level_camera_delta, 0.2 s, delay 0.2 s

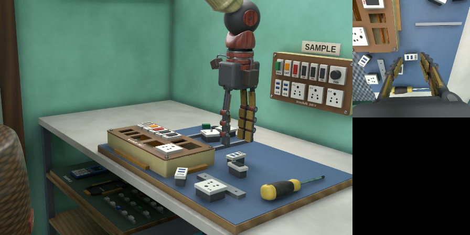R 151 284 950, 1 100 0, 78 -1 62, 55. Camera 380, 1 25 97, 100 -2 0

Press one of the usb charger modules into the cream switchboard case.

R500530500
